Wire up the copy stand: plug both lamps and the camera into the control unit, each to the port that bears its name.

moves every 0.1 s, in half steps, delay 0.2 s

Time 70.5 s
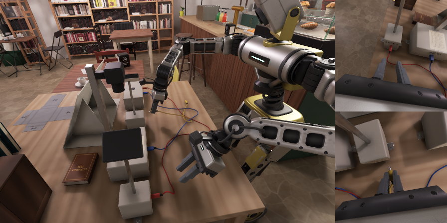C536 R481628420470595495483500599011e522565490 L511612320437576489483500599028e613562299

R484516474
R480506489
R481500495
R482498496
R484500496
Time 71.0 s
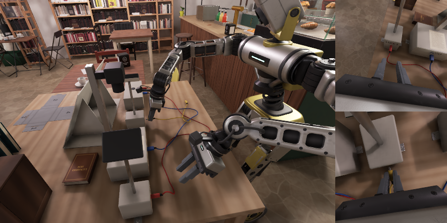C536 R477632414470595494483500599011e521568483 L511612320437576489483500599028e613562299

R484500498
R486500499
hold
hold
R480500497
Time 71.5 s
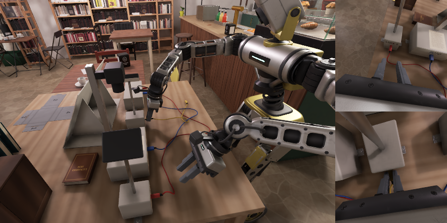C536 R476632414471596495483500598011e521568481 L511612320436576489483500599028e613562299

R474500496
R474500496
R480500497
R488500499499500506500
R496500501
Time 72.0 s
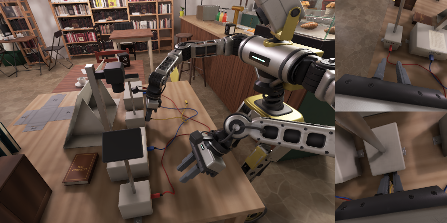C536 R474632413472596495483500598011e521568480 L512612320436576489483500599028e613562299

R500500502
R502500500
R504498501
hold
hold
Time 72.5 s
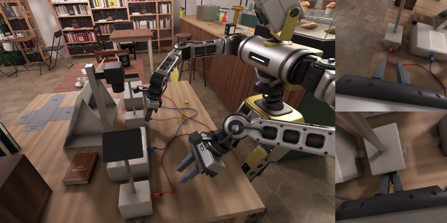C536 R474632413469595494483500598011e521568481 L511612319437576489483500599028e613562299

R504498501500500500517
hold
hold
hold
hold
hold
